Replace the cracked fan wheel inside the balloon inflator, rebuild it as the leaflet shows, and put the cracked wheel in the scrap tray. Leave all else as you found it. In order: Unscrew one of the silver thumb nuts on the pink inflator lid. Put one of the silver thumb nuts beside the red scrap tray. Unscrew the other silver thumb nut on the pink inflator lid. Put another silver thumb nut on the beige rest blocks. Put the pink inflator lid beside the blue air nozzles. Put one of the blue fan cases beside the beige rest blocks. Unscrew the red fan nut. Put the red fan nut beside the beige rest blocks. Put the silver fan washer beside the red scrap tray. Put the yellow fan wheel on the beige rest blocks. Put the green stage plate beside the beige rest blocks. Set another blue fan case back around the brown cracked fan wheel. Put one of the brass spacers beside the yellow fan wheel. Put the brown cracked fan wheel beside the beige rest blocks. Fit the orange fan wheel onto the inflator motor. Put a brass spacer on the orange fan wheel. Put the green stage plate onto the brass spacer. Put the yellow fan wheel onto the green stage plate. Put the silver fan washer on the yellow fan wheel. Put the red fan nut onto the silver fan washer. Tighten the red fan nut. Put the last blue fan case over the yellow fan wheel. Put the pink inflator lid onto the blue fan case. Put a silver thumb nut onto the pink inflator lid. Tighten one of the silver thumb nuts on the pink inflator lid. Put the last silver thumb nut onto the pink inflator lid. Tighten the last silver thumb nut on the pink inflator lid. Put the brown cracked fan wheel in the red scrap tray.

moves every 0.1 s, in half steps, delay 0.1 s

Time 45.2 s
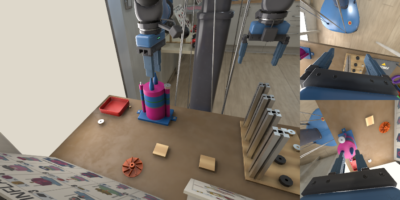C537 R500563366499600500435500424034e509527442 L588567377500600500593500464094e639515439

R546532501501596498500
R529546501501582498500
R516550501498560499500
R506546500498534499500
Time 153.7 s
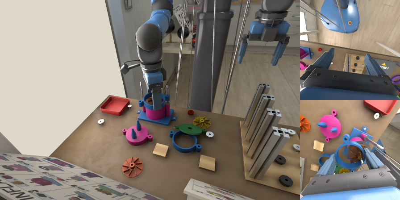C537 R495591363500600500477500597084e509527442 L588567377500600500593500464094e639515439

hold
hold
R500496500500502500500
R499492502500506500500
R500482506500512500500
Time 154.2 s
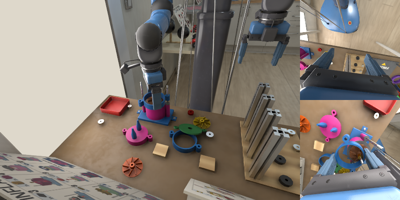C537 R495591363500600500479500598084e509527442 L588567377500600500593500464094e639515439

R499474508500520500500
R498464512500524500500
R500454513500526500500
R501448511501524498500
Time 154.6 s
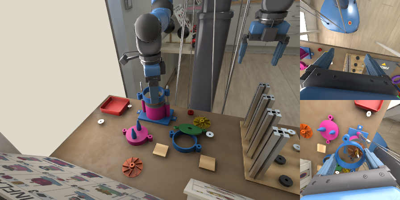C537 R494583365500600499496501600084e510527444 L588567377500600500593500464094e639515439

R501448509501520498500
R499456508502516501500
R499466508502516501500
R503480509500522500500
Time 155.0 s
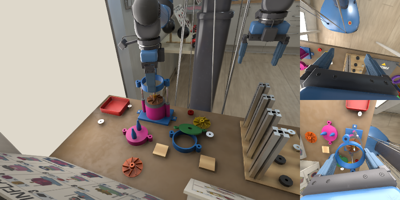C537 R494573367500600500510500599084e510527445 L588567377500600500593500464094e639515439

R504494514500528500500
R503502516500530500500
R504506514500528500500
R503506509500518500500
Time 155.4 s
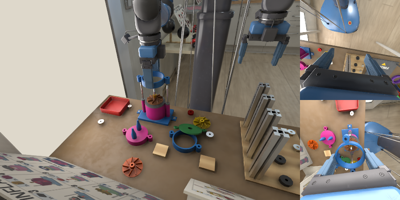C537 R495573370500600500532500595084e511527448 L588567377500600500593500464094e639515439

R501506503500510500500
hold
hold
hold
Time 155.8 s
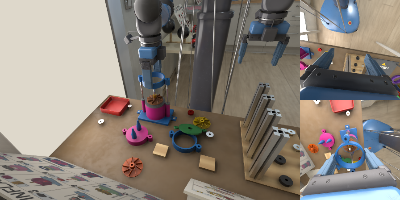C537 R495574371500600500536500593084e511526449 L588567377500600500593500464094e639515439

hold
R500500500497500501500
R498500499492500504500
R497502501492500506500
R499502502
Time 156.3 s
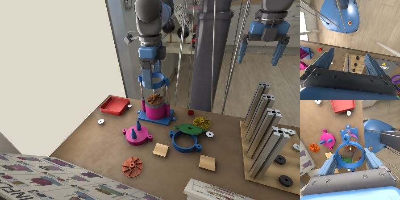C537 R495574371498600496536504593084e511526451 L588567377500600500593500464094e639515439

R500504500
R501508498
R500510500
R500510500
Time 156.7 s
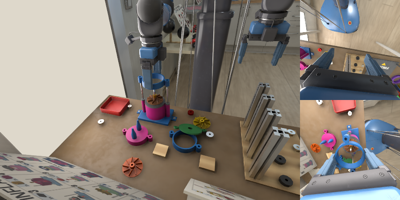C537 R495575371497600495536505593084e511526451 L588567377500600500593500464094e639515439

R500510500
R500510500
R500510500
R500510500
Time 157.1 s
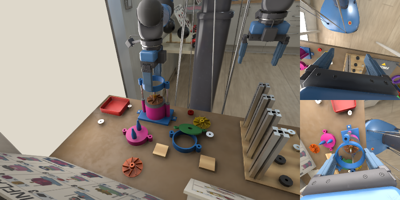C537 R495578371497600495536505593084e511526452 L588567377500600500593500464094e639515439

R500510500
R499512502
R500512500
R500510500
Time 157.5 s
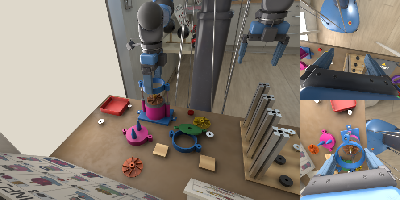C537 R495580371497600496536505593084e511526452 L588567377500600500593500464094e639515439

R500510500
R500510500
R500510500
R500510500
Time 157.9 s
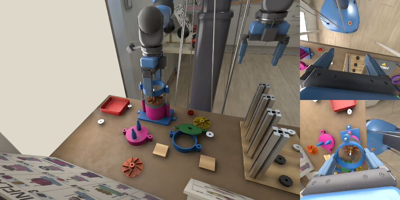C537 R495583371497600495536505593084e511526452 L588567377500600500593500464094e639515439

R502510501
R502510501
R500512500
R500512500
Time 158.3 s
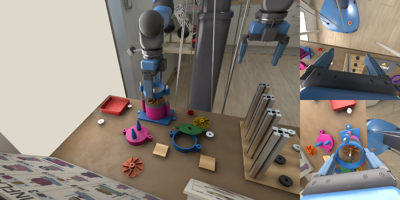C537 R495585371497600495536505593084e511526452 L588567377500600500593500464094e639515439

R500510500
R500510500
R500510500
R500510500
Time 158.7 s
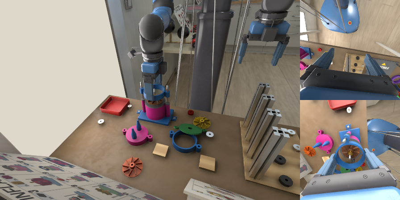C537 R495588371497600496536505593084e511526452 L588567377500600500593500464094e639515439

R500510500
R500510500
R500510500
R500510500
